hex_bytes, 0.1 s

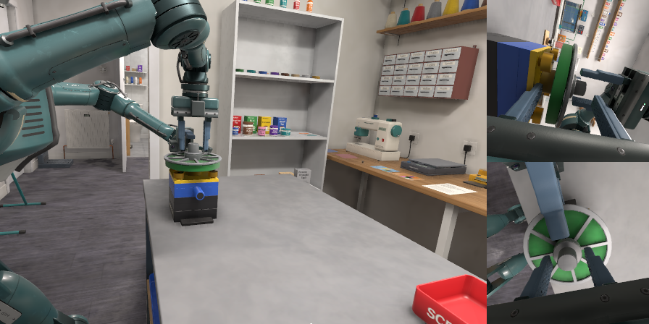R -119 137 758, 0 100 -1, 94 0 34, 50. L -136 166 807, 34 -1 -94, 1 -100 1, 76. Base. Camera 323, 1 22 97, 100 -6 0

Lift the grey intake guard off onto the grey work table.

8008008008008008008C18008008008008008004F2800800800
